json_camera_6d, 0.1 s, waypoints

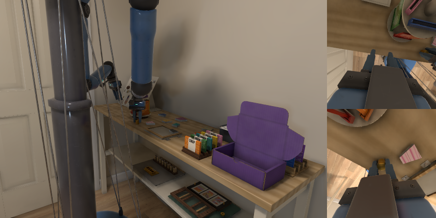R -164 70 1354, -2 97 23, 100 4 -9, 24. L -309 -75 1486, 22 89 40, 59 21 -78, 36. Base. Camera 1253, 2 -97 -23
{"right": {"position": [-0.164, 0.070, 1.354], "rotation": [0.098, -0.229, 0.969, 0.995, 0.041, -0.091], "gripper": 0.024}, "left": {"position": [-0.309, -0.075, 1.486], "rotation": [0.778, -0.406, 0.480, 0.589, 0.206, -0.781], "gripper": 0.036}, "base": [0.000, 0.000, 0.000]}

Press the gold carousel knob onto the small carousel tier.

{"right": {"position": [-0.163, 0.051, 1.349], "rotation": [0.101, -0.233, 0.967, 0.995, 0.045, -0.093], "gripper": 0.000}, "left": {"position": [-0.310, -0.076, 1.486], "rotation": [0.773, -0.405, 0.487, 0.596, 0.204, -0.776], "gripper": 0.036}, "base": [0.000, 0.001, 0.001]}
